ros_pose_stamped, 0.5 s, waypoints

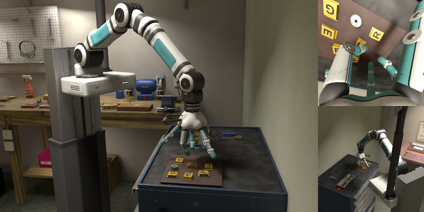R 698 -36 61, -1 1 -100, 1 100 1, 40, tips 0 -28 147, 113 -37 129, 16 22 146, -17 23 147, -113 -37 129. Camera 1315 -916 475, -64 73 -22, 75 66 -3
pose: {position: {x: 0.6977, y: -0.0357, z: 0.0613}, orientation: {x: -0.003, y: -1.000, z: -0.003, w: 0.004}}
gripper: {position: 0.0404}
thumb: {thumb_x: 0.0000, thumb_y: -0.0285, thumb_z: 0.1470}
index: {index_x: 0.1129, index_y: -0.0366, index_z: 0.1292}
middle: {middle_x: 0.0160, middle_y: 0.0224, middle_z: 0.1461}
ring: {ring_x: -0.0167, ring_y: 0.0232, ring_z: 0.1469}
little: {little_x: -0.1130, little_y: -0.0369, little_z: 0.1289}

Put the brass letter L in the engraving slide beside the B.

pose: {position: {x: 0.7166, y: -0.0658, z: 0.0368}, orientation: {x: 0.185, y: -0.983, z: -0.002, w: 0.002}}
gripper: {position: 0.0405}
thumb: {thumb_x: 0.0000, thumb_y: -0.0279, thumb_z: 0.1465}
index: {index_x: 0.1129, index_y: -0.0365, index_z: 0.1294}
middle: {middle_x: 0.0158, middle_y: 0.0220, middle_z: 0.1461}
ring: {ring_x: -0.0168, ring_y: 0.0232, ring_z: 0.1470}
little: {little_x: -0.1124, little_y: -0.0366, little_z: 0.1297}
